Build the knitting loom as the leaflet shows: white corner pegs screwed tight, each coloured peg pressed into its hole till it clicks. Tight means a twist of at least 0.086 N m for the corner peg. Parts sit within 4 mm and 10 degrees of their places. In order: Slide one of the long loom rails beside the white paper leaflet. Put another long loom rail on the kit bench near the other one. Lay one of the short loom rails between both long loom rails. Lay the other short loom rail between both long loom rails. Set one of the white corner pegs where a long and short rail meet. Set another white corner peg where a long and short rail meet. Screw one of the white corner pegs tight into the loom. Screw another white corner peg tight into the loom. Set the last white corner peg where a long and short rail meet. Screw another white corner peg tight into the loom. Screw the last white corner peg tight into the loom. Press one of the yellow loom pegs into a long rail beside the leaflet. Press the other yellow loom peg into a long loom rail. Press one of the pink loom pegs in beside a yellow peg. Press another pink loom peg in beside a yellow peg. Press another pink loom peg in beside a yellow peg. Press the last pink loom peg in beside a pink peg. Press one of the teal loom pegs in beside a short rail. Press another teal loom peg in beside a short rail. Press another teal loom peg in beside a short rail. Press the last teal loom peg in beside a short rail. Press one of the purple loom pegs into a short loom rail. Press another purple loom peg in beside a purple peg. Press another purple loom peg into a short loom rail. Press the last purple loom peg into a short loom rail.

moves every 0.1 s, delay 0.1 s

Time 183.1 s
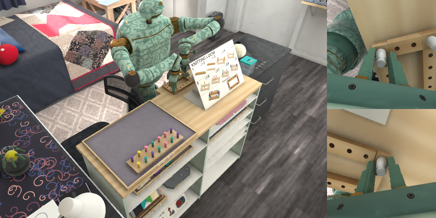C542 R507757578500600500494500400024e448708536 L526756625500600500544500410024e583682664

R499501500499451500500 L500501500500451500500e496485500
R500501500500451500500 L500501501500451500500
R500502500500451500500 L500501501501450500500
R500502500500451499500 L500501500501450500500
R500501500500454499500e502515503 L500501500500454499500
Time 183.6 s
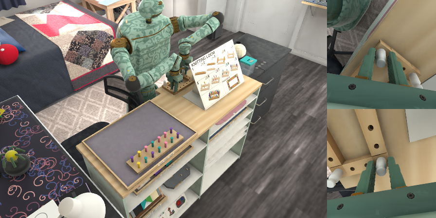C542 R507757578500600500571500430024e448714537 L526756625500600500597500475024e581676663

R499501501500472500500 L499501501500472499500
R499501501499491500484 L499501501500491500484
R500501500499500500500
R500501500500506500500 L500501500500506500500
R500501500500524500500 L500501500500525500500
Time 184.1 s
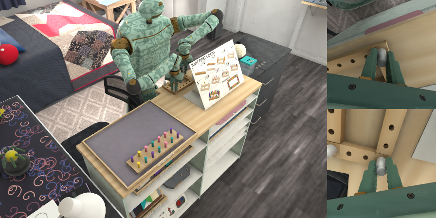C542 R507757578500600500594500465017e449719538 L526756625500600500598500518017e579672662

R500501500500544500500 L500501500500544501500
R500501501500552500500 L499501501500552501500
R500501501500553500500 L499501500500553500500
R499501500500553500500e500483497 L499501500500553500500
R499501500500553500500 L499501500500553501500
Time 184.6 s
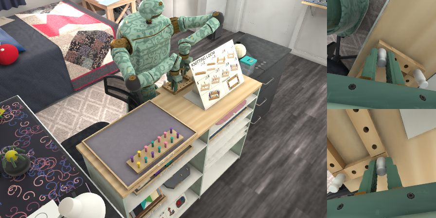C542 R507757578500600500544500410017e449711536 L526756625500600500583500445017e581678663

R500501500500553500500 L500501500500553501500
R500501501501553500500 L500501500500553500500e504516503
R500502501501553500500 L499502501500553500500
R500502500500553500500 L499502500500553500500
R500501500500553500500 L500502500501553500500
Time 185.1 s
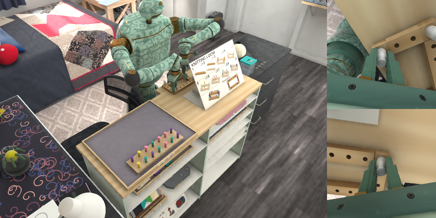C542 R507757578500600500438500421017e449700535 L525756625500600499487499401017e584689665

R500502500501553500500 L500501500501553500500
R500502501501553500500 L500501500500553500500
R500502501501553500500 L500502501500553500500
R500502501501553500500 L499502501500553500500
R500502501501553500500 L499502501501554500500
